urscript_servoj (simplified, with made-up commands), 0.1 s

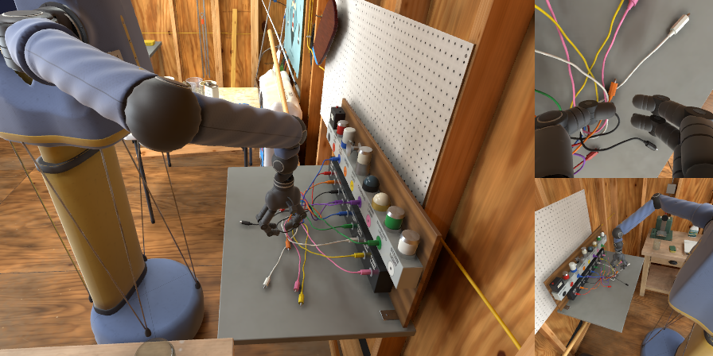R joints 89 31 -114 103 -65 -6 -52, 705 -125 78, -1 2 -100, -84 -54 0, 21, tips 0 -23 159, 15 21 160, -15 21 160. Torso joints 857. Base. Camera 874 -969 837, -21 81 -54, 97 26 1
servoj([1.5477, 0.5357, -1.9943, 1.7943, -1.1368, -0.1005, -0.9029])
rq_move(219)
set_thumb([0.000, -0.023, 0.159])
set_index([0.015, 0.021, 0.160])
set_middle([-0.015, 0.021, 0.160])
set_torso([0.857])
set_base([0.000, 0.000, 0.0000])

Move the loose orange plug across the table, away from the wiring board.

servoj([1.5165, 0.5081, -1.9783, 1.7186, -1.1366, -0.1167, -0.7890])
rq_move(218)
set_index([0.015, 0.021, 0.161])
set_base([0.000, 0.000, -0.0005])
